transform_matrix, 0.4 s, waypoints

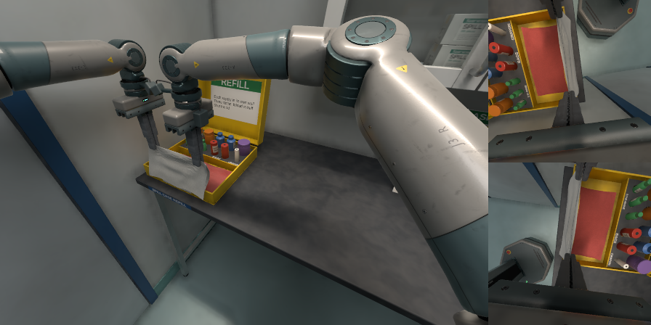R 613 116 143, 0 0 -100, 85 -52 0, 2. L 708 274 144, 0 0 -100, -85 52 0, 2. Base. Head -2 36. Camera 144 -1 478, 81 -3 -59, -4 -100 0
right matrix: 0.524 0.851 0.001 0.613 0.851 -0.524 0.003 0.116 0.003 0.000 -1.000 0.143; gripper: 0.002
left matrix: -0.522 -0.853 -0.004 0.708 -0.853 0.522 0.001 0.274 0.002 0.004 -1.000 0.144; gripper: 0.002
base: 0.000 0.000 0.000
head: -0.036 0.629

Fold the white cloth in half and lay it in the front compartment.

right matrix: 0.524 0.852 0.003 0.637 0.852 -0.524 0.002 0.101 0.003 0.002 -1.000 0.127; gripper: 0.000
left matrix: -0.522 -0.853 0.003 0.733 -0.853 0.522 -0.001 0.259 -0.001 -0.003 -1.000 0.128
